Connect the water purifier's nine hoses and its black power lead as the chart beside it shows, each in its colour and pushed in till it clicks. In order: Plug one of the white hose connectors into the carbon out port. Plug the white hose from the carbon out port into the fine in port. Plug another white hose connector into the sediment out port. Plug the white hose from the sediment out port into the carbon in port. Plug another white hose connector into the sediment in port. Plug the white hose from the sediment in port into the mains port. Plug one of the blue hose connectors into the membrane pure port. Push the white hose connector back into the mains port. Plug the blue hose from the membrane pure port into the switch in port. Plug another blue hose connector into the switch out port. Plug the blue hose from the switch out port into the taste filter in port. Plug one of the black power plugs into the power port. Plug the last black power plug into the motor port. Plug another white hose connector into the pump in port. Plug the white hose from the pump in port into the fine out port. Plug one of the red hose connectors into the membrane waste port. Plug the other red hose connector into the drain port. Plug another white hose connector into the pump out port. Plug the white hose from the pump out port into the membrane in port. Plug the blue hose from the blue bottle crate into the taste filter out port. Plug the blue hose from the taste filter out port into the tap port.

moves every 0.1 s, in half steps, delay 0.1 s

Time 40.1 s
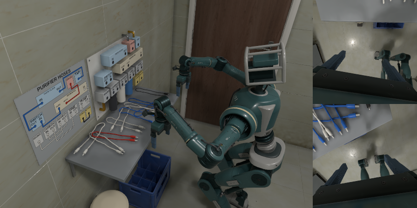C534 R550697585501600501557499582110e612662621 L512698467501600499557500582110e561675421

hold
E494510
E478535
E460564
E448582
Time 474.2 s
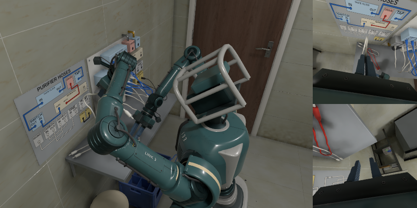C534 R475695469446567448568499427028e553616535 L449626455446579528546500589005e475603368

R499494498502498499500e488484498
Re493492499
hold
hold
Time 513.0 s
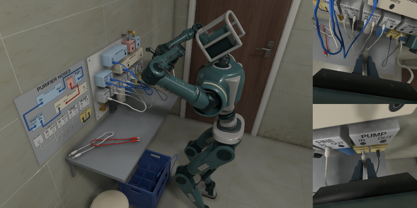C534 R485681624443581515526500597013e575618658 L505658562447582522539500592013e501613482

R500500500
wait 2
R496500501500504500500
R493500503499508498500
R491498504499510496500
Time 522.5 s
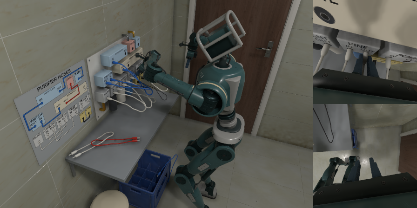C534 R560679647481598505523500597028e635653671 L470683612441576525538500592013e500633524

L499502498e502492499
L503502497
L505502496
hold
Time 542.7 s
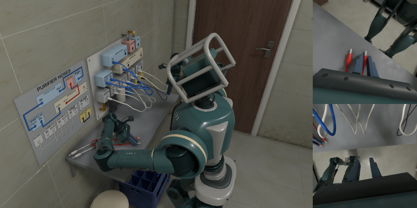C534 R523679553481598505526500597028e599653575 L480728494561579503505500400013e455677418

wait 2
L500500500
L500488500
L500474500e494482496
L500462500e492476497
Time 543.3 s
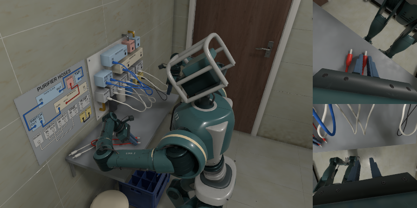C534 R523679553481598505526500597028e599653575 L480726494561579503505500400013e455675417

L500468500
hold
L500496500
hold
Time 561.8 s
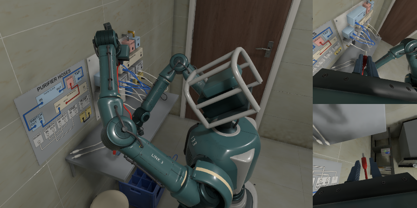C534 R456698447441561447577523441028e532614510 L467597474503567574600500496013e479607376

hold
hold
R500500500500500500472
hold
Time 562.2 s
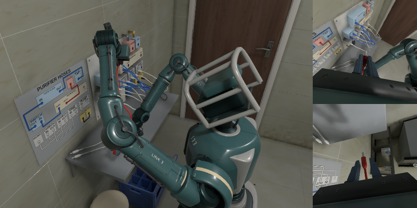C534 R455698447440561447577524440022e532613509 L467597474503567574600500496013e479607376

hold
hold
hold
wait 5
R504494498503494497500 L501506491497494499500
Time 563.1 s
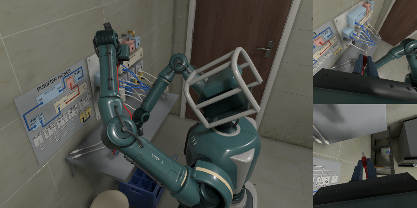C534 R455698447440561447577523440013e532613509 L467597474503567574600500496013e479607376

R510484502506486493500e526546565 L502512480494486501500
R515472511509482490500e534566579 L501516467489480500500
R521464513510476487500 L502520460487476499500
R520458516514474487500 L503526451486470497500
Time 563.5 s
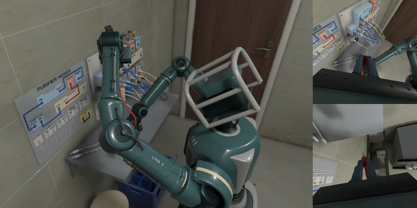C534 R458693449451568445585522452013e537625522 L468601468493572569600500510013e479606370

R522456517516470487500 L503530445486468497500
R524454516518468486500 L504530442483466496500
R525452518519468488500 L504530444482466494500
R523452518519468490500 L507530445484466494500e515482463
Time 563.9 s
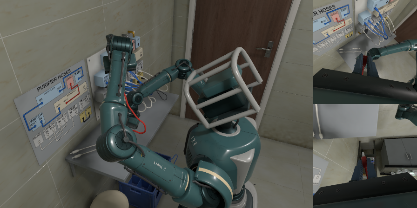C534 R463683452470579446595519475013e539627525 L469607456479579557594500534013e480603361

R523452518520468491500 L506530443484466494500
R523454518520468491500 L507530440485466491500
R522454521521468493500 L506530443485466491500
R519454520522468495500 L506530443485466489500
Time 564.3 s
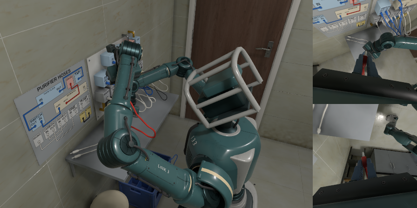C534 R467674456485587453599516497013e539624523 L470613445472585544584500555013e483601355

R519452520522468495500 L508530442486466488500
R519452520521470498500e496468476 L510530441488466488500
R518454523522470500500e501468476 L510530441488466488500e512494473
R518454523522468501500e500470478 L511530443488466488500
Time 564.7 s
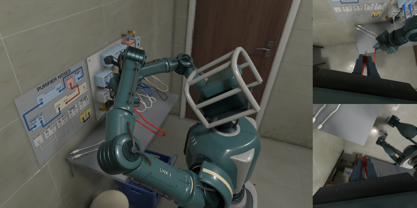C534 R472663461497594467596512526013e538616517 L472620431470592526565500576013e485600348

R516452522520468502500e500472480 L510528446490468487500
R516454522520468502500 L509526449492470486500
R516454522521470504500 L508524453493472488500
R516454522520470507500e512470482 L509518464493478490500
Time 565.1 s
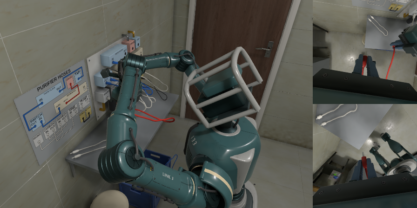C534 R475653466500598482587509549013e539610514 L474626420474595514545500589013e486600342

R514452522520468507500e516468482 L506512473495484493500
R513452521518468507500e518472486 L503508486498492496500
R513454521517468510500e518476492 L500502496499498498500
R513454521517468510500
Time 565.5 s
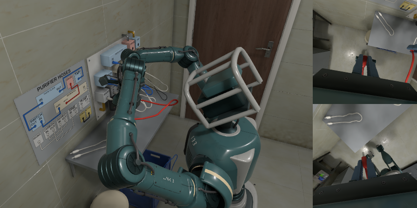C534 R478644470497600495574506567013e541605511 L475628416476596510538500592013e486601340

R511454521517468510500
R510454519516468513500
R510454518514470513500
R509458516513472514500
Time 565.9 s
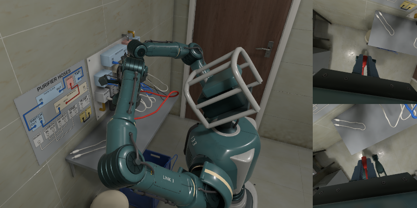C534 R481633475486599506553502584013e547601511 L475628416476597510538500592013e486601341

R509462516512474512500
R507470512508480509500
R505478507505486507500
R502488504502492504500
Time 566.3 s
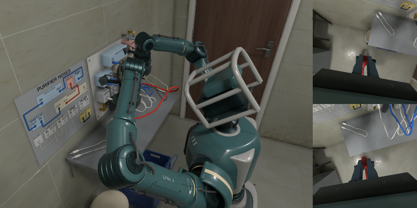C534 R482626477477597510540500592013e551600513 L475628416476597510539500592013e486601341

hold
hold
hold
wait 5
B501497500
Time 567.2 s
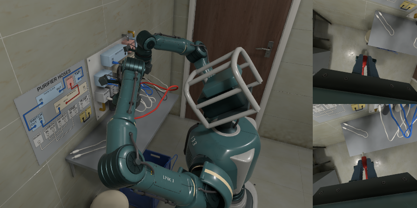C534 R482625477476597510539500592013e551600513 L475628416476597510539500592013e486601341

B501494500
B502491500
B502489500
B503486500
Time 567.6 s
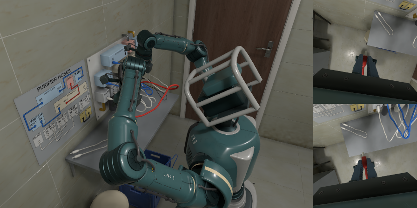C534 R483625480476597510539500592013e552600515 L475628419476597510539500592013e487601343

B504483500
B504480500
B504477501
B505475501
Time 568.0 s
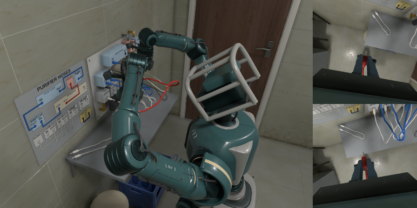C534 R485625489476597510539500592013e554600525 L477628428476597510538500592013e489601352

B506473500
B506471500
B506469500
B507467500
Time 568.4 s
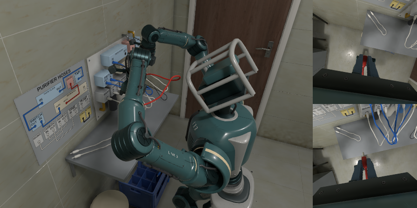C534 R487625501476597510538500592013e556600537 L479628440476597510538500592013e491601365

B507466500
B507464501
B508463501
B508462500
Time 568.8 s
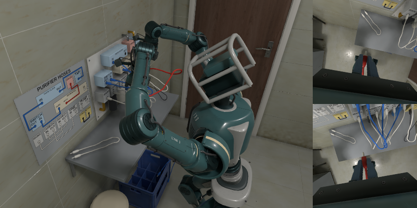C534 R490625516476597510538500592013e559600553 L482628456476597510538500592013e494601380

B508461500
B508460501
B508460501
B508460500
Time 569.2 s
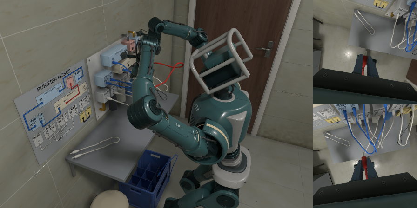C534 R493625531476597510538500592013e561600565 L485628471476597510538500592013e497601393

B509460500
B509460500
B508461501
B508461501
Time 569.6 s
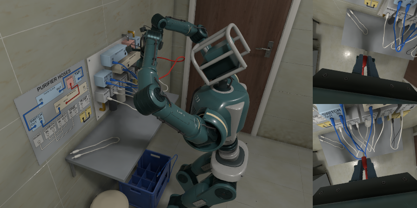C534 R495625549476597510538500592013e564600583 L488628488476597510538500592013e500601410

B508462500
B507464500
B507465500
B507466501
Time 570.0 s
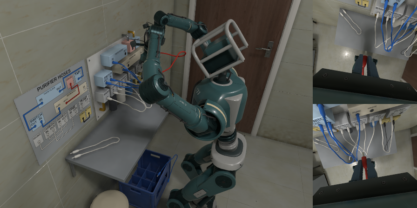C534 R499625567476597510538500592013e568600603 L492628506476597510538500593013e504601430

B507468501
B506470500
B505472500
B505475500
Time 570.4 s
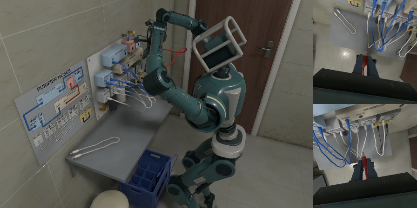C534 R501625580476597510538500593013e570600616 L494628519476597510538500593013e506601443

B505477500
B505479500
B504482500
B503485500
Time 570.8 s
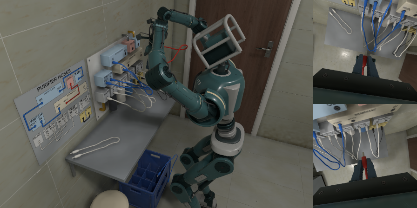C534 R503625588476597510538500593013e571600623 L495628527476597510538500593013e508601450

B502487500
B502490501
B502493500
B501496500
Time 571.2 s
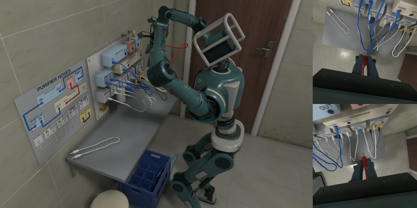C534 R504625593476597510538500593013e572600630 L497628533476597510538500593013e509601457

hold
hold
hold
hold
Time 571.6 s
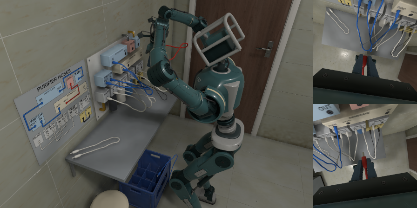C534 R504625593476597510538500593013e573600630 L497628533476597510538500593013e509601457

hold
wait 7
R507502517502498504500 L496508517502502504500
R515504537503496507500 L491518536502502506500
R526504556505496511500 L487528557504504509500
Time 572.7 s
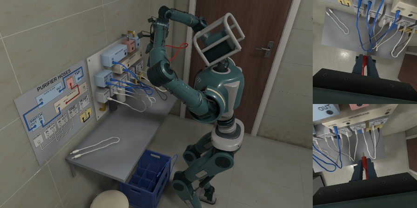C534 R504626595475596510537500593013e573600631 L496628534475596510538500592013e509601458

R531506569506494515500 L482532572505504513500
R537506580506494519500e575534560 L478538583506506515500
R541506589507492521500e584544561 L476542592509506516500
R543506593507492521500e584554556 L477546596510506518500
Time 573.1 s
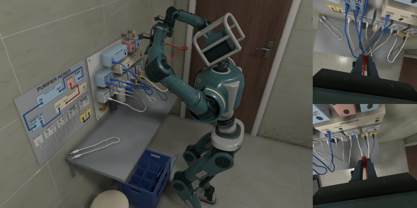C534 R512627611462591513533500594013e590609646 L492636551466593515542501591013e505601471

R540508592506492519500e581560549 L475546597510506518500
R537506584506492519500 L474546595510506518500
R533506575507494517500 L474544595510506518500e497510571
R526504558505496513500 L474544595509508516500e500514574
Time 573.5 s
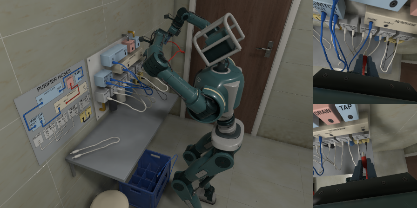C534 R520628631447584515528500596013e606622655 L487646571456587522545500589013e504603486

R519502542502496510500 L474542593509508516500e501520571
R509502522 L463540578508506514500e497524560
R503500507 L452532561507504512500
R500500500 L453522539
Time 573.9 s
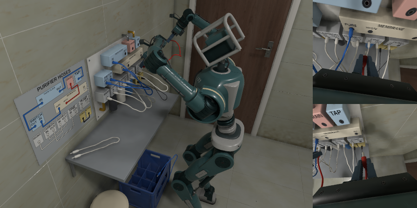C534 R523629638442580515525500597013e611626657 L480655590448581529549501587013e503608500

L464514522503502503500
L476506510
L486502504501500502500
L494502500
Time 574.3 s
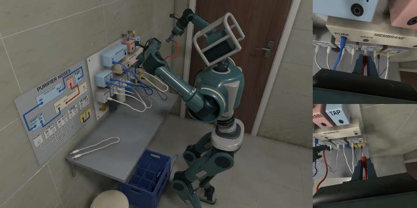C534 R523629638442580515526500597013e611627657 L473658594447579531550500586013e502611502

hold
L500500500
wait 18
L498500501
L494500502500496500500
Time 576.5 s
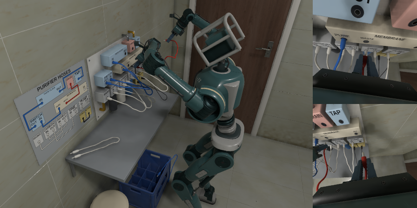C534 R523629638442580515526500597013e611627657 L473658594446579531550500587013e502611502

L492500506500490500500
L490500506500488500500
L488498507501488502500
L486498508501488502500
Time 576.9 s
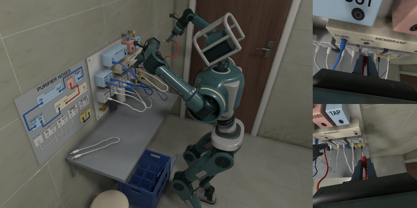C534 R523629638442580515526500597013e611627657 L471658595444579527544500590013e503611506

L485498506502490499500
L485500506500494500500
L483500507
L483500507
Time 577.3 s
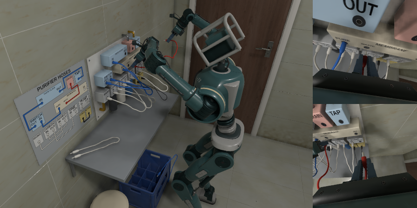C534 R523629638442580515526500597013e611627657 L468658596443578524538500592013e503612508

L487500505
L493500503
hold
hold
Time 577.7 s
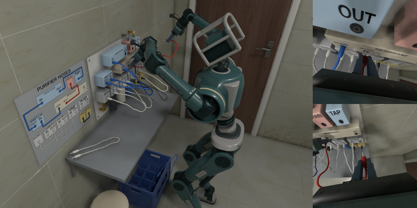C534 R523629638442580515526500597013e611627657 L465658598443578524538500592013e503614510

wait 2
L493498503
L487498505
L482498508e503502507
L476498510e503502507
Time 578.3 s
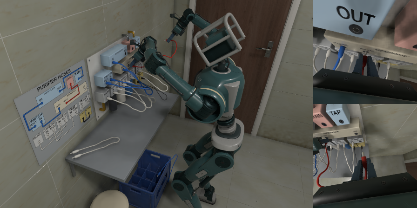C534 R524629638442580515526500597013e611627656 L464658598444579523538501592013e503614511

L476496510503500503500e502504506
L482496508e500504506
L482496508
hold
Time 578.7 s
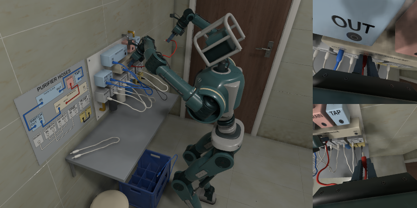C534 R524628638442580515526500597013e611627656 L462658599444580523538500592013e504615512

R496504502500500500500
hold
R497502503
hold
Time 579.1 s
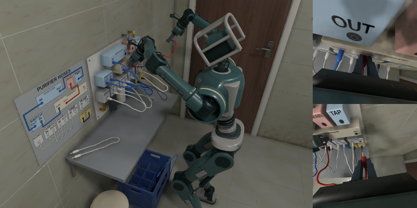C534 R524629638442580515526500597013e611627657 L462658599444580523538500592013e504615512

hold
L487496505
L491496504
L494496502
L498496501502500504514
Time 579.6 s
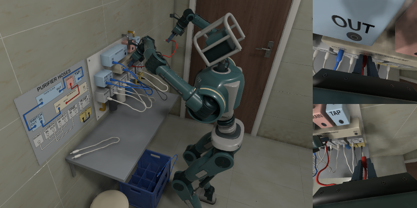C534 R523629638442580515526500597013e611627657 L462658599444579523538500592013e504615511

R500500500 L500496500502500504507
hold
hold
hold
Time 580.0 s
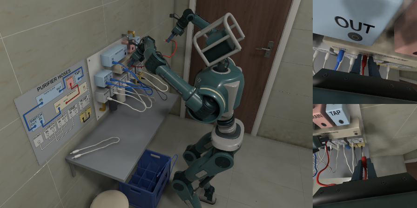C534 R523629638442580515526500597013e611627657 L462658599442578524538500592020e504614511

L504500498
L507500497
L507500497
hold
hold
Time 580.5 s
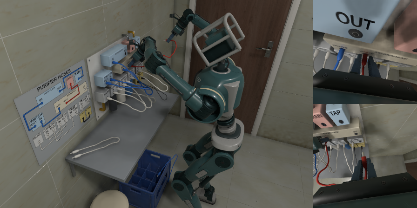C534 R523629638442580515526500597013e611627657 L464658598442578524538500592020e504614510

L500500500500500500480
hold
hold
hold
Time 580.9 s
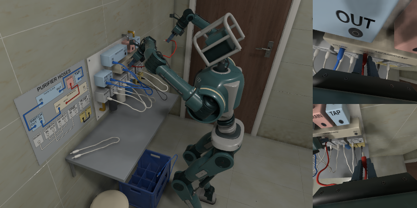C534 R523629638442580515526500597013e611627657 L464658598442578524538500592013e504614510

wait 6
L494500502
L489500505
L482500508
L478500509
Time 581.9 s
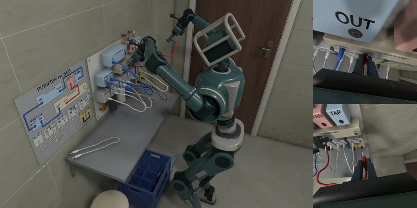C534 R524629638442580515526500597013e611627657 L463658598443579523538500592013e504615511

hold
L480500508
hold
L480500508503500503500
hold
